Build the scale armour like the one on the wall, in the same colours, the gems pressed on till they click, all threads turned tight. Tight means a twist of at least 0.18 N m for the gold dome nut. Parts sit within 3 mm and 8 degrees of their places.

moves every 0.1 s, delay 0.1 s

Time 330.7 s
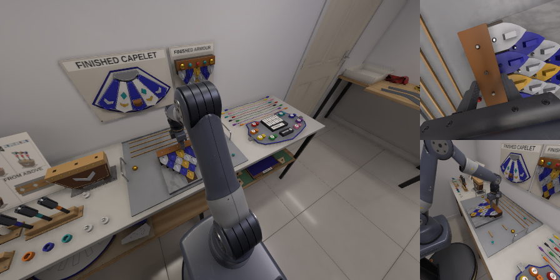C547 R459653380500600501548501412045e493548319

R500502500500500500510
R500500500500500500509
R501499499
R501499499
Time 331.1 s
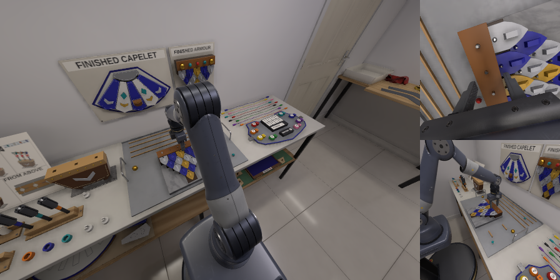C547 R459654380500600501548500413054e493549319

R500498499
R497491498500498500500
R491484495500496500483
R477486489500492500500
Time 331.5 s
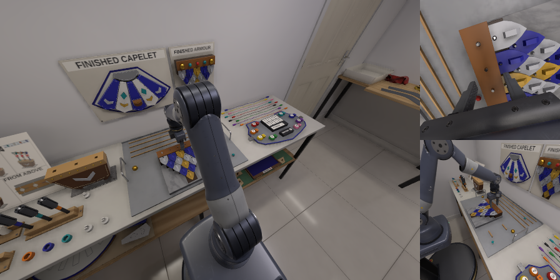C547 R457652379500600501550500414049e493548318

R464492482500488500500
R456495479500485500500
R455495479500484500500
R455497478500483501500
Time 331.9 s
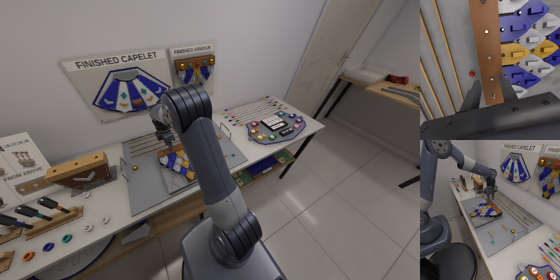C547 R441648372501600501566500424037e488548315

R455500477500483501500
R455503478499484500500
R455506479499485500500
R455508479500484501500
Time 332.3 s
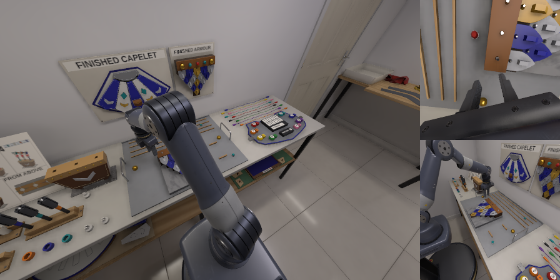C547 R421649362501600500582500443037e478551312

R456509478500484501500
R458513479500485500500
R463518482500487500500
R476522488500491501500
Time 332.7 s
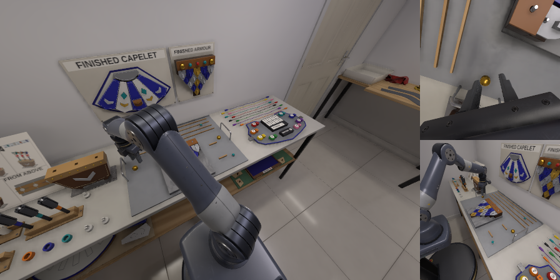C547 R402654353501600500593499464037e466559310

R491521495
R498513499500499501500
R501504500
hold
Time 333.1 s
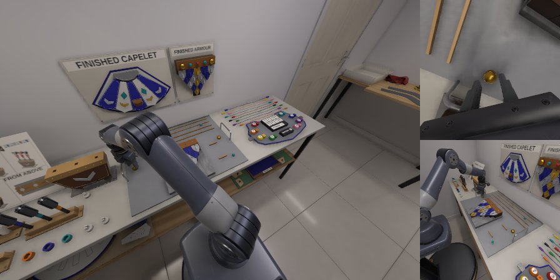C547 R397662351500600500595500470037e460565310

hold
hold
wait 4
R502504500500499500500
R502509500
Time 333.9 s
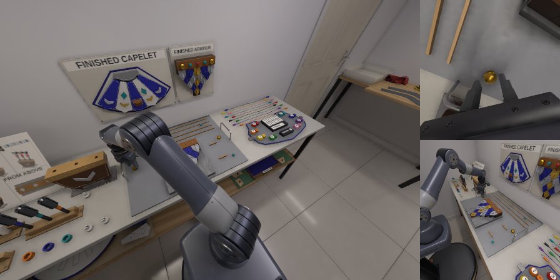C547 R397662351500600500595500470037e460565310

R502511499500499500500
R501508499500499500500
R501506499500499500500
R501504500500499500480
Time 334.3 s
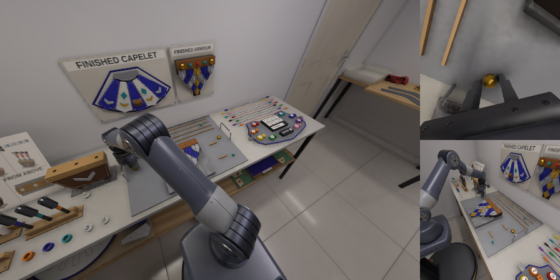C547 R397666351500600500596500471037e459566311

hold
hold
hold
R502497500
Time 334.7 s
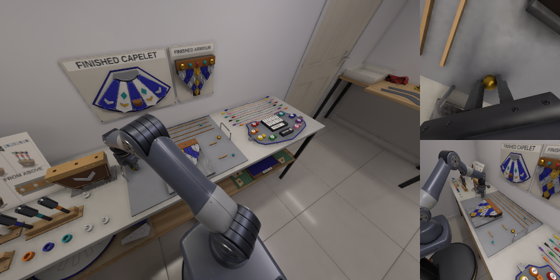C547 R397667351501600500596499472027e459567311

R502488500
R503478500
R508468502500496501500
R515463506500492501500
